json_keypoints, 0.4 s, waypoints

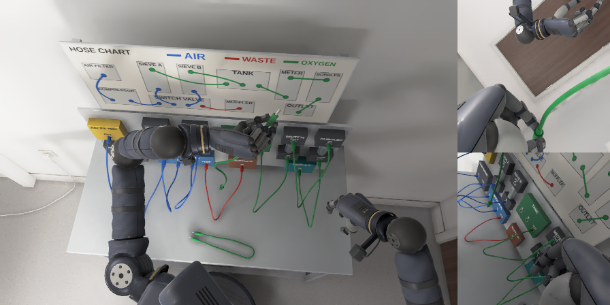R 437 -216 547, -6 4 -100, 55 84 0, 26, tips 15 19 125, 15 75 126, 6 43 74, -10 40 66, -21 39 60. L 481 31 800, 94 -35 0, 35 94 0, 1, tips 14 -35 124, 16 -57 125, 6 -45 62, -11 -43 56, -22 -42 51. Base. Camera 116 -62 1442, 37 20 -91, 46 -89 -1
{"right": {"points": [443.8, -220.9, 666.3, 424.7, -235.4, 546.5, 449.6, -197.3, 546.6], "thumb": [14.9, 18.6, 124.6], "index": [14.8, 75.1, 125.6], "middle": [6.2, 43.2, 74.3], "ring": [-10.0, 40.3, 65.9], "little": [-21.1, 38.7, 59.5]}, "left": {"points": [368.4, 72.4, 800.0, 484.6, 40.6, 800.2, 477.4, 21.2, 800.2], "thumb": [14.2, -35.3, 123.5], "index": [16.4, -57.3, 125.3], "middle": [6.5, -44.7, 62.4], "ring": [-10.5, -43.0, 55.5], "little": [-22.3, -42.4, 50.8]}, "base": [0.0, 0.0, 0.000]}

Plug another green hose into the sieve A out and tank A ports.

{"right": {"points": [413.5, -216.1, 671.5, 419.6, -240.9, 552.1, 433.5, -197.5, 552.5], "thumb": [15.0, 18.7, 124.6], "index": [14.7, 74.9, 125.6], "middle": [6.6, 43.6, 73.9], "ring": [-10.1, 40.1, 65.3], "little": [-20.7, 38.6, 59.6]}, "left": {"points": [368.2, 72.5, 800.4, 484.4, 40.6, 800.6, 477.3, 21.4, 800.5], "thumb": [19.3, -62.4, 111.4], "index": [21.9, -27.3, 109.3], "middle": [6.5, -44.7, 62.3], "ring": [-10.8, -43.3, 55.2], "little": [-21.9, -42.4, 50.8]}}
